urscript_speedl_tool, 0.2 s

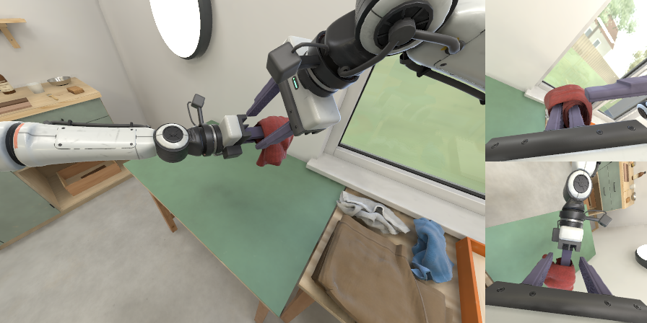R 33 196 333, -39 77 51, -25 -62 75, 66. L 92 243 392, 88 17 44, 40 -77 -50, 10. Base. Head 0 41. Camera 630, 0 66 75, 100 0 0

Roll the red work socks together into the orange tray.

speedl(in_tool([0.023, 0.004, 0.053, 0.00, 0.00, 0.00]), a=5) # right
rq_move(131) # right
speedl(in_tool([0.000, 0.000, 0.000, 0.00, 0.00, 0.00]), a=5) # left
rq_move(235) # left
set_base([0.000, 0.000, 0.00])
set_head([0.00, 0.00])
